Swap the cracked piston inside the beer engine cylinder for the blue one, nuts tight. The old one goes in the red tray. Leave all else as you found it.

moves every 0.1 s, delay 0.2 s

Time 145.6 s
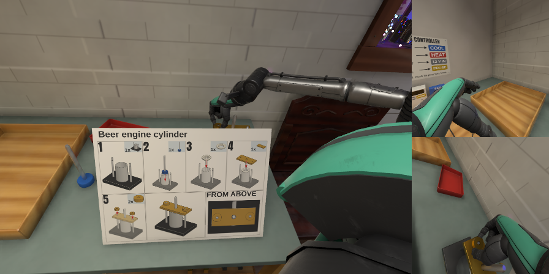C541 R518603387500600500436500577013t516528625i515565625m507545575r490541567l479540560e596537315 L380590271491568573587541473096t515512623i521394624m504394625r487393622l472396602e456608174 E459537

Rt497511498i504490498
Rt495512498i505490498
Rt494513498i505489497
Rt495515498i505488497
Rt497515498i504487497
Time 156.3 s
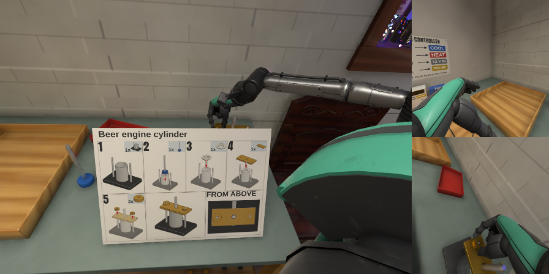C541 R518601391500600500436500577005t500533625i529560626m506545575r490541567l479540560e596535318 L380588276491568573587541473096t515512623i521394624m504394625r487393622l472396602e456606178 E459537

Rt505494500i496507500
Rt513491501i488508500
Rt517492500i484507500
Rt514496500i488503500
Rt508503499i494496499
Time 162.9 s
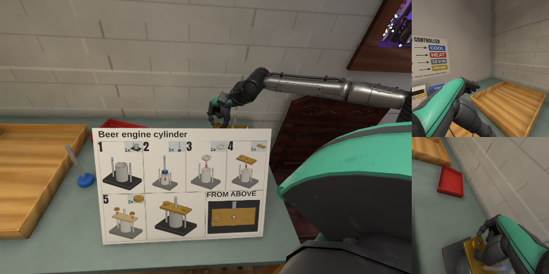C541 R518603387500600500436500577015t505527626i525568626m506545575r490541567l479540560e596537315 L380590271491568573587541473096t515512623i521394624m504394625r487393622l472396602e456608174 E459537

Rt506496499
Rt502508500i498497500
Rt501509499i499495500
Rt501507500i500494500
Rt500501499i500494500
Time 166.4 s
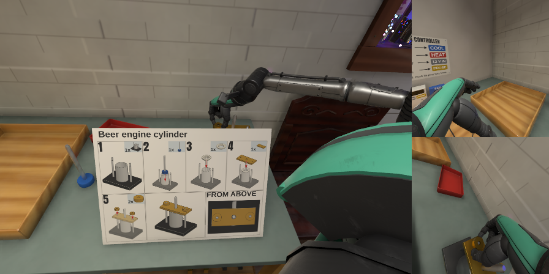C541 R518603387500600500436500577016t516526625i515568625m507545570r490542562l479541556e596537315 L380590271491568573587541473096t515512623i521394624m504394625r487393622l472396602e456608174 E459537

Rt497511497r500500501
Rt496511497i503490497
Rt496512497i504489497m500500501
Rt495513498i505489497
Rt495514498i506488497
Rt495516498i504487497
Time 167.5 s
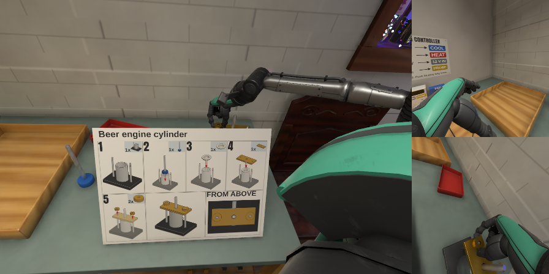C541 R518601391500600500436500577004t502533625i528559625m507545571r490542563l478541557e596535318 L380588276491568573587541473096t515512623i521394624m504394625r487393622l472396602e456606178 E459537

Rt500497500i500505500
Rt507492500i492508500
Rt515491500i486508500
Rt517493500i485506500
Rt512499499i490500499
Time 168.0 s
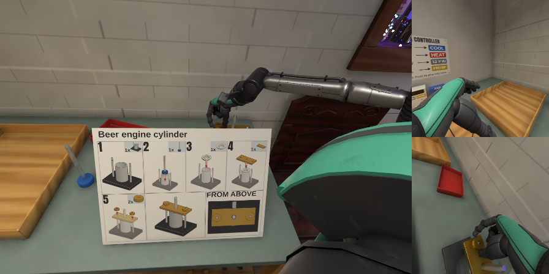C541 R517603386500600500436500576012t502529625i527566625m507545571r490542563l478541557e595537314 L379590269490568573587541473096t515512623i521394624m504394625r487393622l472396602e456608172 E459537

Rt505507499i496493499
Rt501512498i500488498
Rt498512498i502488498
hold
Rt497511498
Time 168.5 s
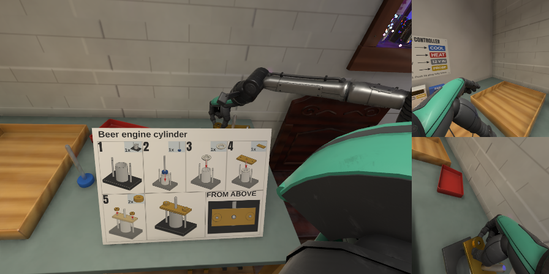C541 R518603387500600500436500577013t516528625i515566625m507545571r490542563l478541557e596537315 L380590271491568573587541473096t515512623i521394624m504394625r487393622l472396602e456608174 E459537

Rt496511497i503489497
Rt496512497i505489497
Rt495514498i506488497
Rt496514498i505488497
Rt497515498i503487497
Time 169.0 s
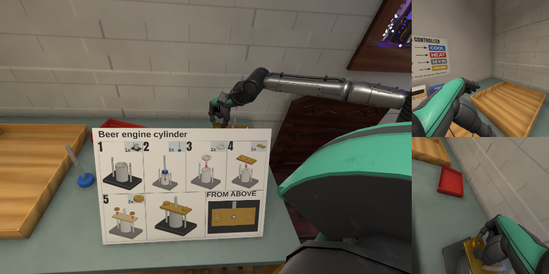C541 R518601391500600500436500577011t511528625i518565625m507545571r490542563l478541557e596535318 L380588276491568573587541473096t515512623i521394624m504394625r487393622l472396602e456606178 E459537

Rt499515498i501488497
Rt496504500i504497500
Rt496501500i504500500
Rt495499500i505503500
Rt498497500i502504500
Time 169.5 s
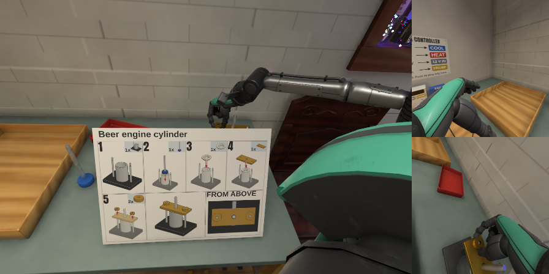C541 R518601391500600500436500577003t501534625i528559625m507545571r490542563l478541557e596535318 L380588276491568573587541473096t515512623i521394624m504394625r487393622l472396602e456606178 E459537

Rt505493500i496508500
Rt513491500i488509500
Rt517492500i484507500
Rt514496499i488502500
Rt508504499i494495500
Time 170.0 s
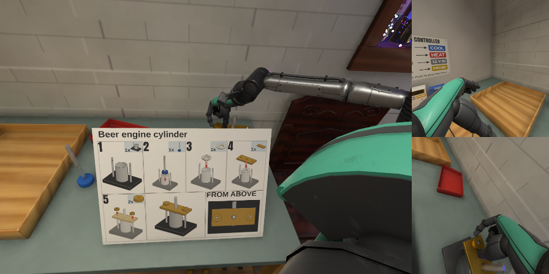C541 R517603386500600500436500576015t506527625i524568625m507545571r490542563l478541557e595537314 L379590269490568573587541473096t515512623i521394624m504394625r487393622l472396602e456608172 E459537

Rt503510499i500489499
Rt501513498i501487498
Rt498511498
Rt497510498i502490498
Rt496510498i504490497
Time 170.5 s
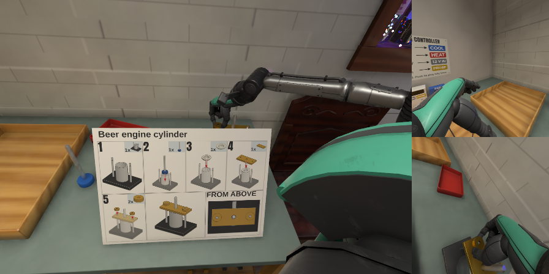C541 R518603387500600500436500577012t516528625i515565625m507545571r490542563l478541557e596537315 L380590271491568573587541473096t515512623i521394624m504394625r487393622l472396602e456608174 E459537

Rt496511498i505490497
Rt496513498i505489497
Rt496514498i504489497
Rt497515498i504488497
Rt499515498i503488497
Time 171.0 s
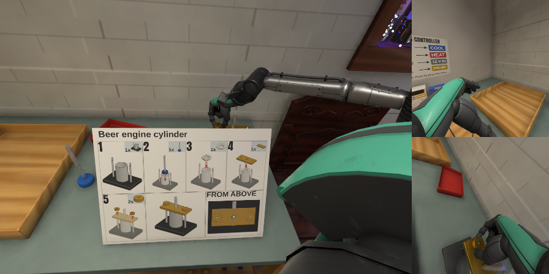C541 R518603387500600500436500577010t508529625i521563625m507545571r490542563l478541557e596537315 L380590271491568573587541473096t515512623i521394624m504394625r487393622l472396602e456608174 E459537

Ri501488497
Rt497502500i503499500
Rt495499500i504503500
Rt496498500
Rt502495500i499506500
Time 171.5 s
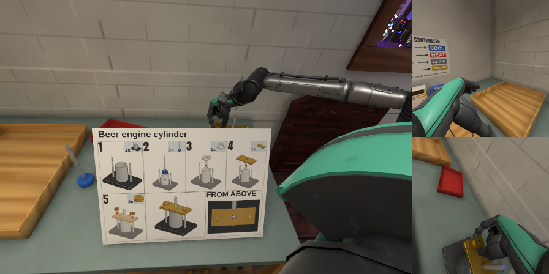C541 R518601391500600500436500577003t500534625i529559625m507545571r490542563l478541557e596535318 L380588276491568573587541473096t515512623i521394624m504394625r487393622l472396602e456606178 E459537

Rt510492500i491508500
Rt516491500i485508500
Rt516494499i486506500
Rt510501499i491499500
Rt504508499i497492499
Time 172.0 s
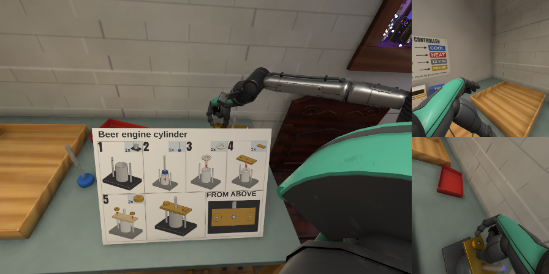C541 R517603386500600500436500576015t506527625i523568625m507545571r490542563l478541557e595537314 L379590269490568573587541473096t515512623i521394624m504394625r487393622l472396602e456608172 E459537

Rt501513498i501487498
Rt498512498i502488498
hold
Rt497511498i503489498
Rt497512498i504489497
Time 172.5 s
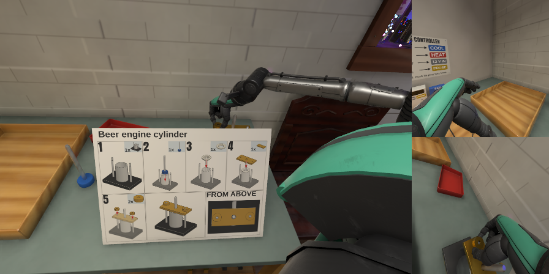C541 R518603387500600500436500577012t516528625i515566625m507545571r490542563l478541557e596537315 L380590271491568573587541473096t515512623i521394624m504394625r487393622l472396602e456608174 E459537

Rt496513498i505489497
Rt496514498i505488497
Rt496515498i504488497
Rt498516498i503487497
Rt500515498i501488497
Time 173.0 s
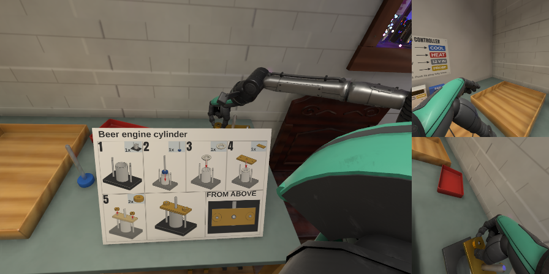C541 R518601391500600500436500577010t507529625i523563625m507545571r490542563l478541557e596535318 L380588276491568573587541473096t515512623i521394624m504394625r487393622l472396602e456606178 E459537

Rt497504500i503498500
Rt496500500i504501500
Rt496498500i504503500
Rt499496500i501505500
Rt506493500i494508500
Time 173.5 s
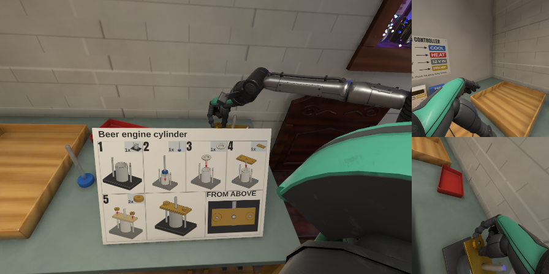C541 R518601391500600500436500577004t499534625i529560625m507545571r490542563l478541557e596535318 L380588276491568573587541473096t515512623i521394624m504394625r487393622l472396602e456606178 E459537

Rt514491500i487509500
Rt517493500i484506500
Rt513497499i489501500
Rt507505499i496494499
Rt502511498i500488498
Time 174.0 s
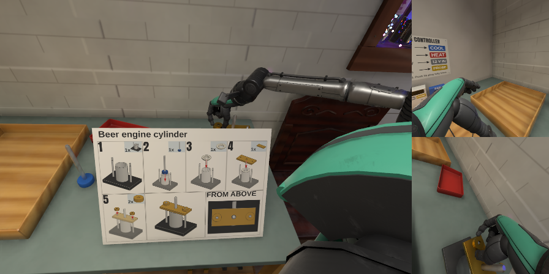C541 R518603387500600500436500577017t509525625i520570625m507545571r490542563l478541557e596537315 L380590271491568573587541473096t515512623i521394624m504394625r487393622l472396602e456608174 E459537

Rt501513498i502487498
Rt498510498
Rt497510498i502490498
Rt496511498i503490497
Rt496512498i505489497
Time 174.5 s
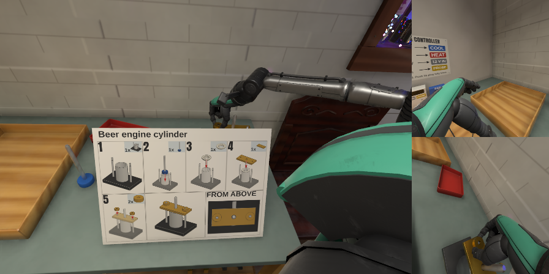C541 R518603387500600500436500577011t516529625i516565625m507545571r490542563l478541557e596537315 L380590271491568573587541473096t515512623i521394624m504394625r487393622l472396602e456608174 E459537

Rt496513498i506489497
Rt497514498i505489497
Rt498514498i503488497
Rt499514498i501488497
Rt501514498
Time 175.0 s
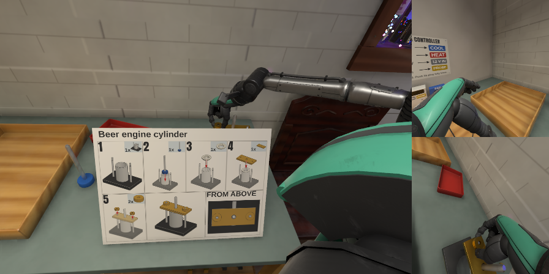C541 R518601391500600500436500577008t506531625i524562625m507545571r490542563l478541557e596535318 L380588276491568573587541473096t515512623i521394624m504394625r487393622l472396602e456606178 E459537

Rt496502500i503500500
R500500501t495499500i505503500
Rt497497500i504504500
Rt503494500i498507500
Rt512491500i490509500
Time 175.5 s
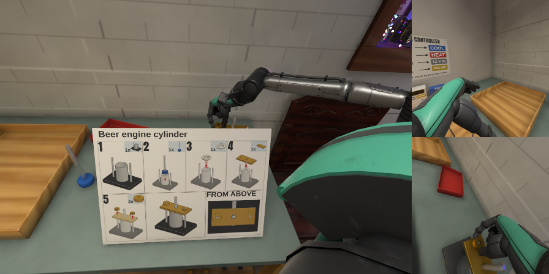C541 R518601391500600500436500577004t498534625i530560625m507545571r490542563l478541557e596535318 L380588276491568573587541473096t515512623i521394624m504394625r487393622l472396602e456606178 E459537

Rt517492500i484508500
Rt515495499i487503500
Rt509502499i493497500
Rt503509499i498490499
Rt501513498i501487498
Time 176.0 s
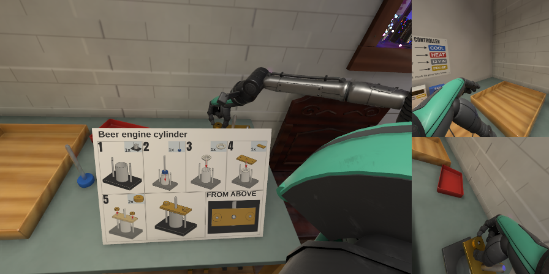C541 R518603387500600500436500577018t514525624i516570625m507545571r490542563l478541557e596537315 L380590271491568573587541473096t515512623i521394624m504394625r487393622l472396602e456608174 E459537

Rt498511498i501489498
Rt497510498i502490498
Rt496510498i503490497
Rt496511498i504490497
Rt496513498i505489497
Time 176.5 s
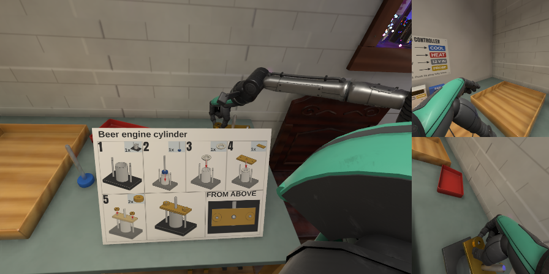C541 R518603387500600500436500577012t515528625i515565625m507545571r490542563l478541557e596537315 L380590271491568573587541473096t515512623i521394624m504394625r487393622l472396602e456608174 E459537

Rt496514498i505489497
Rt497515498i505488497
Rt498515498i503487497
Rt500515498
Rt496503500i503498500
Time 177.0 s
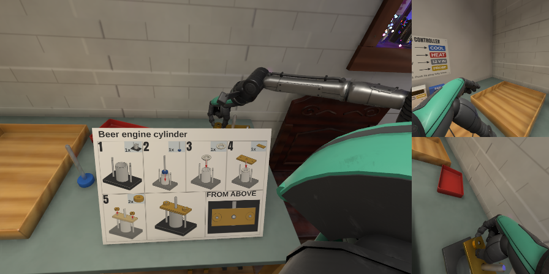C541 R518601391500600500436500577007t504531625i525562625m507545571r490542563l478541557e596535318 L380588276491568573587541473096t515512623i521394624m504394625r487393622l472396602e456606178 E459537

Rt496500500i504502500
Rt497499500i505503500
Rt501496500i501506500
Rt508493500i493508500
Rt515491500i485508500
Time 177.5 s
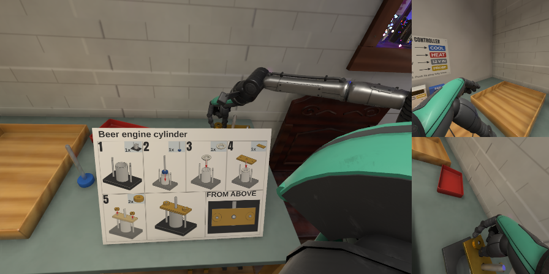C541 R518601391500600500436500577005t498533625i531561625m507545571r490542563l478541557e596535318 L380588276491568573587541473096t515512623i521394624m504394625r487393622l472396602e456606178 E459537

Rt516493499i484506500
Rt511499499i490500500
Rt505506499i496493499
Rt502512498i501488498
Rt499512498i502488498
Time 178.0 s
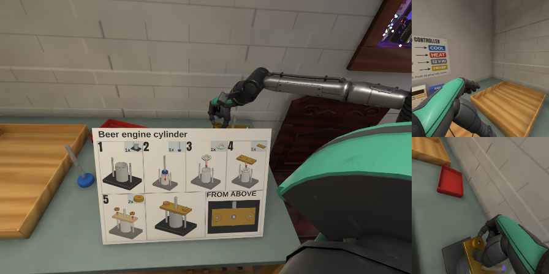C541 R518603387500600500436500577018t515524624i515570625m507545571r490542563l478541557e596537315 L380590271491568573587541473096t515512623i521394624m504394625r487393622l472396602e456608174 E459537

Rt498511498i502489498
Rt497511498i502489498
Rt497512498i504489497
Rt497513498i505489497
Rt497514498i505488497
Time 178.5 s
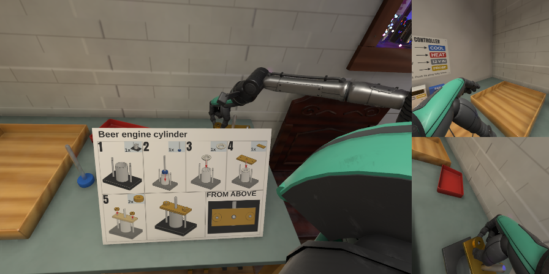C541 R518603387500600500436500577012t513528625i516565625m507545571r490542563l478541557e596537315 L380590271491568573587541473096t515512623i521394624m504394625r487393622l472396602e456608174 E459537

Rt498514498i504488497
Rt499515498i503488497
Ri502488497
Rt497504500i504498500
Rt496501500i504501500
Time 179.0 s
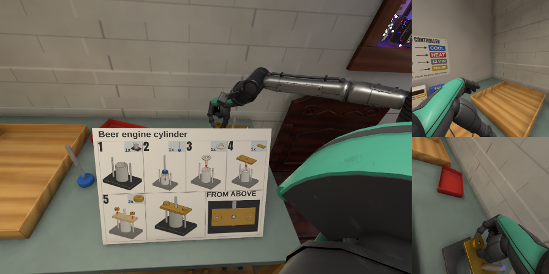C541 R518601391500600500436500577006t503532625i525561625m507545571r490542563l478541557e596535318 L380588276491568573587541473096t515512623i521394624m504394625r487393622l472396602e456606178 E459537

Rt495498500i504503500
Rt498497500i502504500
Rt505493500i496507500
Rt513491500i488509500
Rt517492500i484507500
